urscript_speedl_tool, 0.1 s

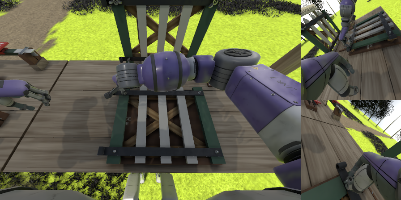R -140 424 297, -1 100 3, -58 -3 82, 6, tips 14 33 124, 16 63 125, 6 45 63, -10 43 55. L -429 342 175, 0 100 0, -87 0 -50, 36, tips 15 -21 124, 24 -72 126, 6 -72 125, -10 -40 66. Base. Head 0 60. Camera 1333, 0 87 50, 100 0 0

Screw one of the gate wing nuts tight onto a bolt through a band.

speedl(in_tool([0.004, 0.003, -0.010, -0.02, -0.01, 0.74]), a=5) # right
rq_move(255) # right
set_thumb([0.000, 0.000, 0.000]) # right
set_index([0.000, 0.000, 0.000]) # right
set_middle([0.000, 0.000, 0.000]) # right
set_ring([0.000, 0.000, 0.000]) # right
speedl(in_tool([0.000, 0.000, 0.000, 0.00, 0.00, 0.00]), a=5) # left
rq_move(159) # left
set_thumb([0.000, 0.000, 0.000]) # left
set_index([0.000, 0.000, 0.000]) # left
set_middle([0.000, 0.000, 0.000]) # left
set_ring([0.000, 0.000, 0.000]) # left
set_base([0.000, 0.000, 0.00])
set_head([0.00, 0.00])
